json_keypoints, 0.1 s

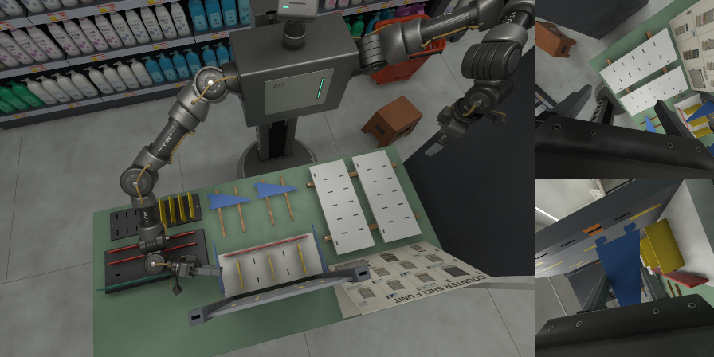R 591 -386 131, 34 94 -7, -20 0 -98, 54. L 381 380 378, 0 0 -100, 71 -70 0, 110. Base. Camera 667 -220 1109, -35 8 -93, 23 97 -1
{"right": {"points": [550.7, -499.0, 139.5, 598.4, -386.2, 167.4, 583.9, -386.5, 94.8]}, "left": {"points": [380.7, 379.8, 498.0, 426.8, 333.8, 378.0, 334.5, 425.4, 377.9]}, "base": [0.0, 0.0, 0.000]}

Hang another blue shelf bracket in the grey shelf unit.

{"right": {"points": [554.3, -498.3, 139.2, 600.9, -385.7, 163.2, 588.6, -385.4, 100.4]}, "left": {"points": [380.8, 379.8, 497.9, 426.9, 333.8, 378.0, 334.7, 425.4, 377.8]}, "base": [0.1, 0.0, 0.000]}
